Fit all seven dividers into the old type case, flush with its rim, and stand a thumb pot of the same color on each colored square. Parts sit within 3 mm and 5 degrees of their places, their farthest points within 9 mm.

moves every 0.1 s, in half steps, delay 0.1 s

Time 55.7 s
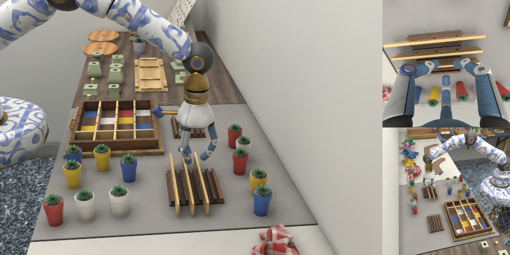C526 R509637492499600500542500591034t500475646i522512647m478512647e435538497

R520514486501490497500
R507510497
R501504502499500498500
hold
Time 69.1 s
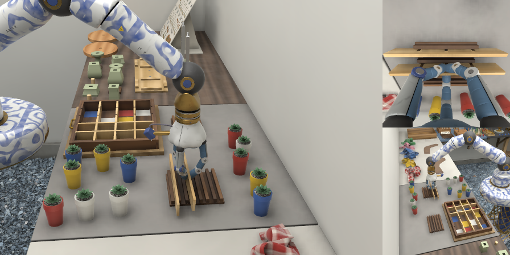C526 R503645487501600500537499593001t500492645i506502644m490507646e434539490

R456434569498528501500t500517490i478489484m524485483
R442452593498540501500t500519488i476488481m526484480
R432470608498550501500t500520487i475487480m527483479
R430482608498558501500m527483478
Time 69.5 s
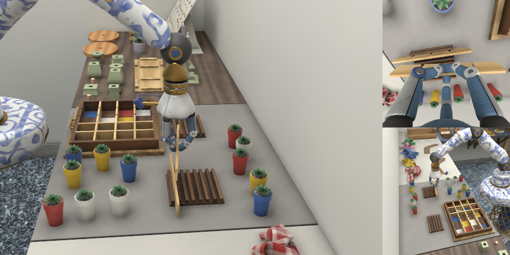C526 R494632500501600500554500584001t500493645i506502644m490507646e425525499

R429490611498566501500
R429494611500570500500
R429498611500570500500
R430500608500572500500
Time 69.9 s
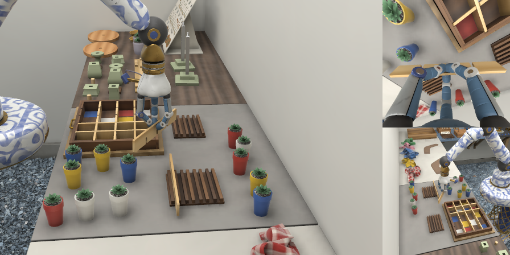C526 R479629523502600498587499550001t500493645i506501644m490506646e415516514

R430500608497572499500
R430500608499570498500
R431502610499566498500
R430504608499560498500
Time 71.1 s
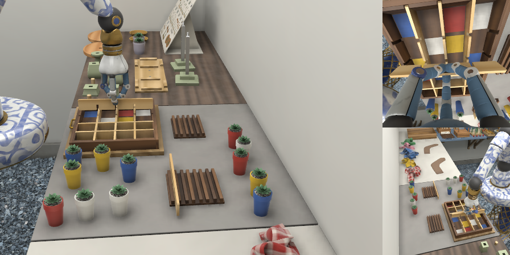C526 R444635575502600496589496455001t500493645i506501644m490506646e397514544

hold
R500506500501496502500
R500512500501494502500
R499516498503494501500
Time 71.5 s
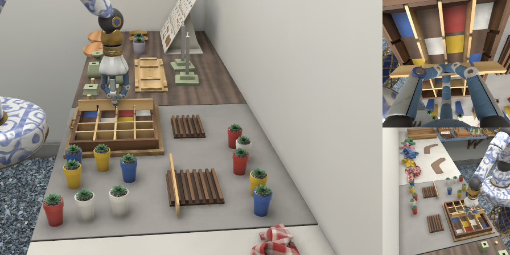C526 R444636575502600496590497456001t500493645i506501644m490506646e398515544

R499516498
R501516497
R500516500
R500518500
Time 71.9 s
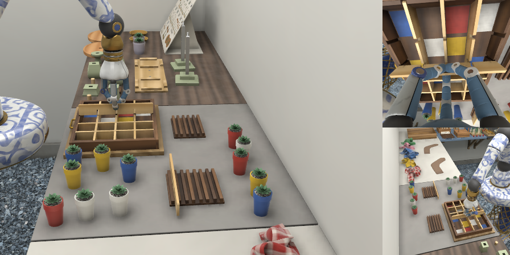C526 R444640575502600497591497458001t500493645i506501644m490506646e400516545

R500518500
R500514500m527484479
hold
hold
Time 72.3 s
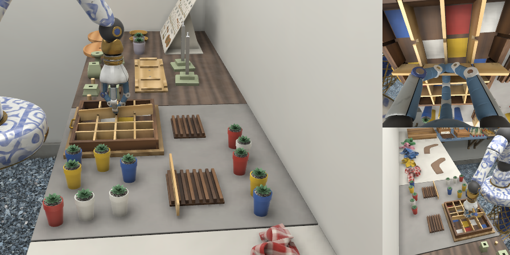C526 R444643575502600497591497458001t500493645i506501644m490506645e401517546

hold
R502504499t500511494i486493491m515491491
R502506499500498500500t500499500i499500500m501500500
R502506499498496501500i501500500m499500500
R502504499499494503500t500499500i501501500m499501500
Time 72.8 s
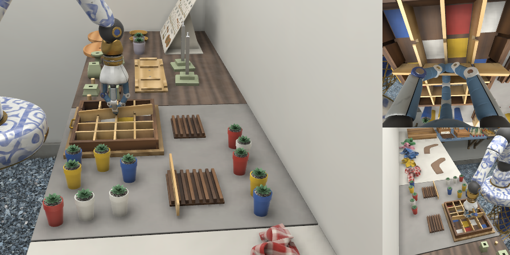C526 R444643575502600497591497458002t500491645i506501644m489506646e401517546

R500490500501492502500t500499499i501501499m499501499
R500476500500494500500t500498499i502502499m499501499
R499470498500496500500t500491500i508506501m494504500
R500472496t500489501i509507502m493504501
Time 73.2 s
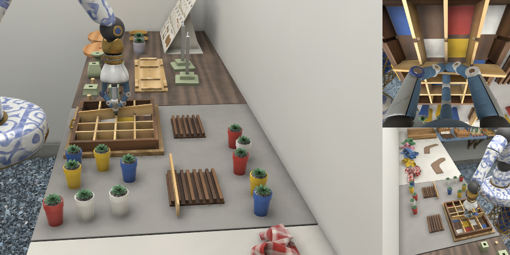C526 R444641575501600497593498463007t500489645i508502644m487508646e401517545

R502480489t500492501m495503501
R503484486497500499500t500497501m499500501
R501494487i502502501
R499504492m501499500
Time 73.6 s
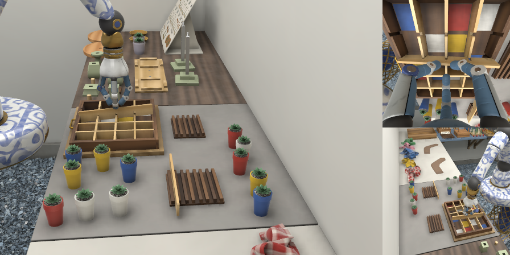C526 R444636573501600496593497464025t500479646i517509646m481511647e399514542

R500518496
R501528497
R500534500
R497538499
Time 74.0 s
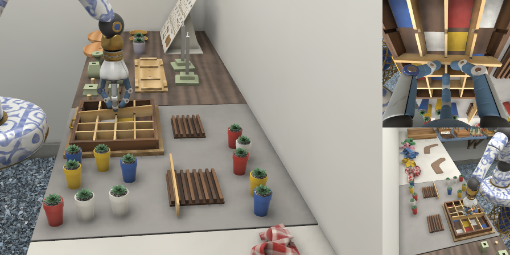C526 R445639572502600496593497464024t500479647i516509645m482510647e400515543

R499538498i502501501
R499536498i502501501
R499528498
Rm501499500
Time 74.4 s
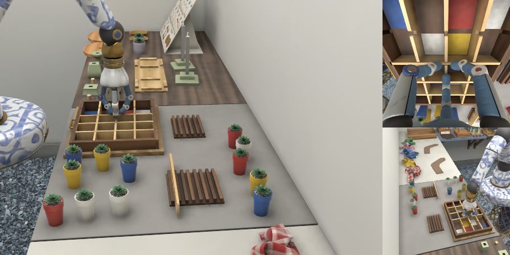C526 R444644572502600497593497464023t500481645i517510645m482510646e403518545

Rt500501500i497498499m505497498
Rt500504499i493496497m509494496
R499524498t500506498i491495496m511494495
R503510497t500501500i497497499m504498498
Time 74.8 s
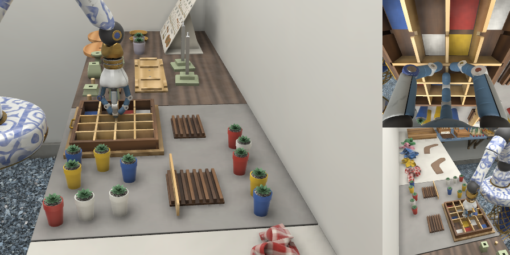C526 R444645572501600497593498464014t500484643i512508643m488507644e403518545

R508492493t500494503i506503503m494504502
R512472482497496499500t500489504i512507504m487507504
R519458465499488498500t500491503i511506504m488506504
R536462437500476500500i507504502
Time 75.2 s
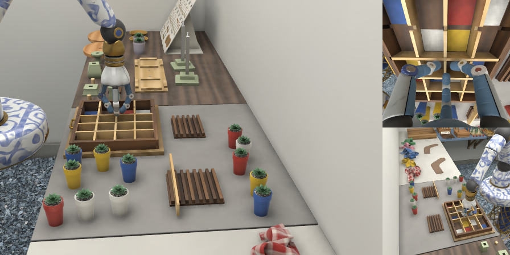C526 R446641570501600496594497466025t500478646i517510645m483510645e402517543

R552474412501464502500m497502501
R559484398501452504500
R560490395501444502500
R562496393501438502500
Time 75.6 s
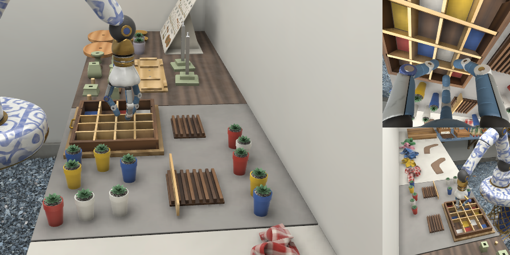C526 R457636551501600497600499495034t500475647i522513647m478513646e405513531

R560498393501434502500
R562500393503432501500
R560500393503432501500
R562500393501432502500
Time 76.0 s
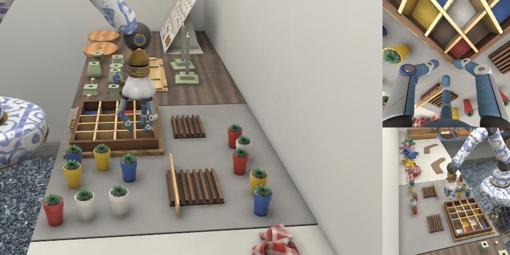C526 R471636528501600499591500542034t500475647i522513647m478513646e413515517

R560502393500434500500
R560504395502436499500
R560504395502442499500
R557506399502450499500
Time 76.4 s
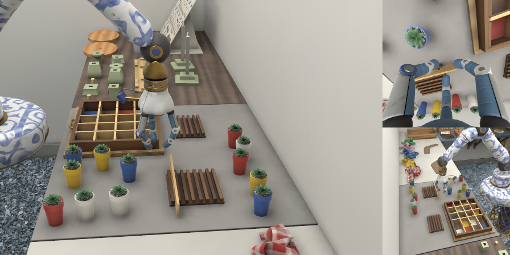C526 R484636505500600500560500580034t500475647i522513647m478513646e421521502

R553508409502460499500
R540514431499474498500
R526518456499484498500
R512514480
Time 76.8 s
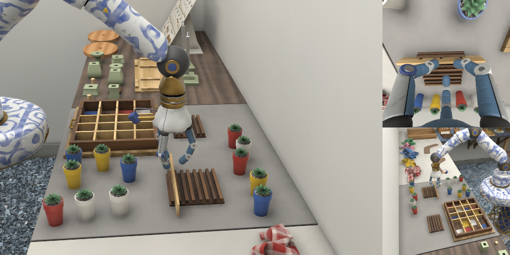C526 R495638488500600500538500592034t500475647i522513647m478513646e427529489

R504510494
R500504500
hold
hold
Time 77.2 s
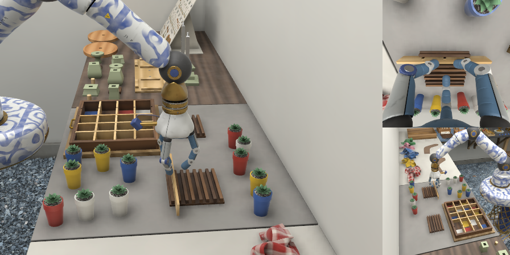C526 R496640486500600501536499593034t500475647i522513647m478513646e428532488

hold
R496516495t500505500i496498500m504498500
R493532492
R493534494t500505500i496498500m504498500
R497530499t500505500i496497500m504497500
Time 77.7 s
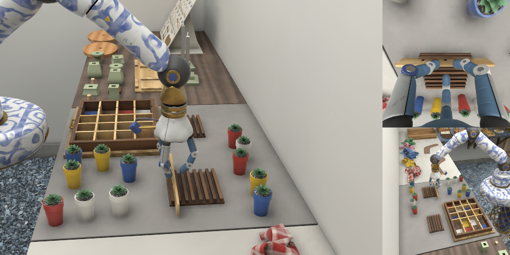C526 R495643485501600500536499593029t500478647i520511647m480511646e429533487

R500518500t500505500i496497500m504497500
R500508500t500505500i496497500m504497500
Rt500505500i495498500m504498500
R500502500t500505500i495498500m504498500
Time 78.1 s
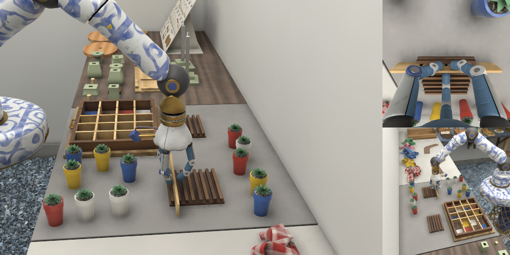C526 R495648485500600500536499593018t500484647i515508647m485508647e430535487

R500502500t500505500i495498500m504498500
Rt500505500i495497500m504498500
Rt500505500i495497500m501500500
Rt500506499i499499499m500500499
